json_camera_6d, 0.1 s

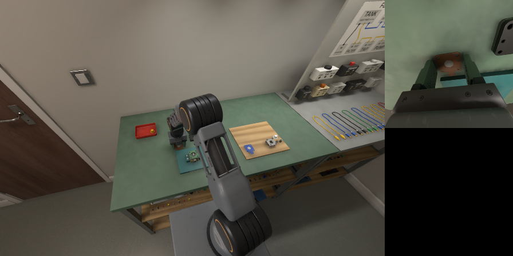R -82 99 863, 0 68 73, 96 -20 18, 56. Base. Head -15 47. Camera 714, 0 -68 -73
{"arm": {"position": [-0.082, 0.099, 0.863], "rotation": [-0.272, -0.704, 0.656, 0.962, -0.201, 0.183], "gripper": 0.056}, "base": [0.000, 0.000, 0.000], "head": [-0.262, 0.821]}

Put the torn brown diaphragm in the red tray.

{"arm": {"position": [-0.082, 0.102, 0.866], "rotation": [-0.272, -0.704, 0.656, 0.962, -0.201, 0.183], "gripper": 0.056}, "base": [0.000, 0.000, 0.000], "head": [-0.262, 0.821]}
